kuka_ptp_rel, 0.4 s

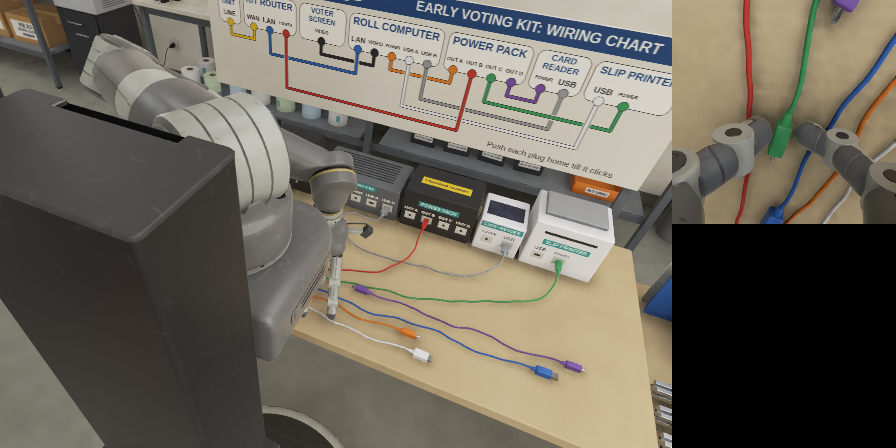R joints -64 94 -54 133 -36 -84 -74, 374 7 23, 0 6 -100, -93 -37 -2, 17, tips 0 -21 176, 30 124 157, 0 19 178, -30 125 157. Torso joints 929. Base. Camera -259 -245 775, 71 25 -66, 38 -92 6

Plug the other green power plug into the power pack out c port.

PTP_REL {A1 -0.01, A2 -0.01, A3 0.01, A4 0.08, A5 0.05, A6 -0.03, A7 -0.06}
GRIP(0.0)
SET_thumb({thumb_x 0.0, thumb_y 2.0, thumb_z 0.1})
SET_middle({middle_x 0.0, middle_y -2.6, middle_z -0.1})
